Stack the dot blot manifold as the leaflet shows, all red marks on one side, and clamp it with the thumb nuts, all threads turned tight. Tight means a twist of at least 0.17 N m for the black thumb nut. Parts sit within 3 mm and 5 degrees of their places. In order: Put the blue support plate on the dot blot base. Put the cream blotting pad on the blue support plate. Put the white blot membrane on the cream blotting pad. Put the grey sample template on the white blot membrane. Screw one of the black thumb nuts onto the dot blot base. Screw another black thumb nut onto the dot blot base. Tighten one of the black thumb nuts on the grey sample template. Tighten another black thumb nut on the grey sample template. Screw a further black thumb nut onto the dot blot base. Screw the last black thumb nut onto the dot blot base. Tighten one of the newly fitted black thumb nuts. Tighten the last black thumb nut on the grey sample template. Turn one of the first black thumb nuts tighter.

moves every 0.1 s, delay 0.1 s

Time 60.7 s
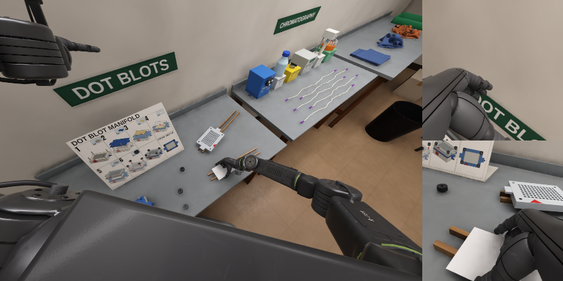C556 R512684324456585471445500583049t513498605i512584606m505536562r492534556l482533550e584605272 L414543348510545589600496491081t513510603i518411604m503410605r489410602l476412586e391500251

Rt500502500i500501500
Rt500505501i500501500m500500499r500500498l500500499
Rm500500498l500500498
Ri500498501m500500497r500500497
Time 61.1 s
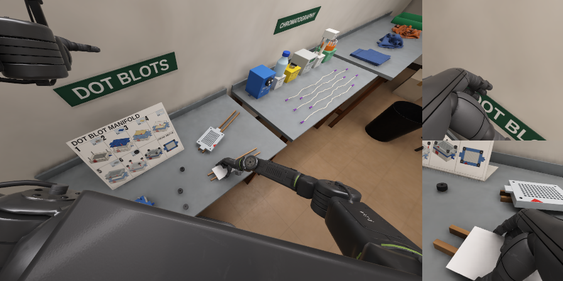C556 R512684324456585471445500584048t513499605i513583606m505536562r492534555l482533549e584605272 L414543348510545589600496491081t513510603i518411604m503410605r489410602l476412586e391500251

Ri500496501l500500498
Rt499502500m500500498l500501499
Rr500501499
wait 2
R501497499
R501494499
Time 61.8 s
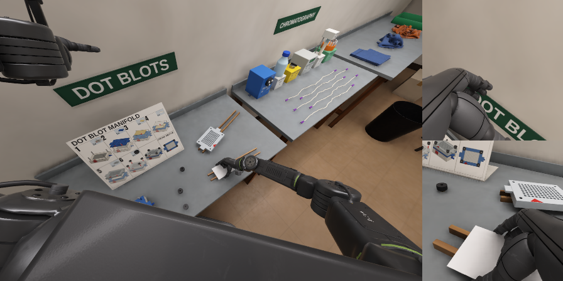C556 R512684324456585471445500584047t512500605i513583606m505536559r492535552l482534547e584605272 L414543348510545589600496491081t513510603i518411604m503410605r489410602l476412586e391500251

R501489499
R500484499t501503500i500498500l500500499
R500476499
R500469499e517473515
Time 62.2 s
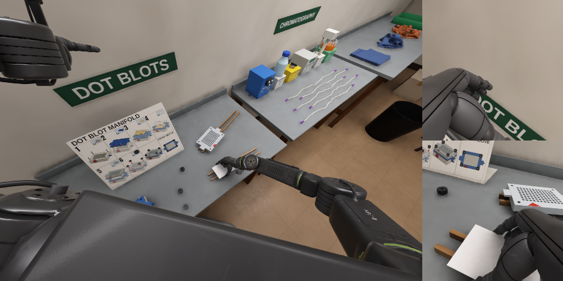C556 R512679324456585471445500584047t513500604i513582606m505536559r492535552l482534547e587601273 L414543348510545589600496491081t513510603i518411604m503410605r489410602l476412586e391500251

R500460499t501504501i500497501e521463519
R500454499e521457521
R500455498e518459517
R500461498
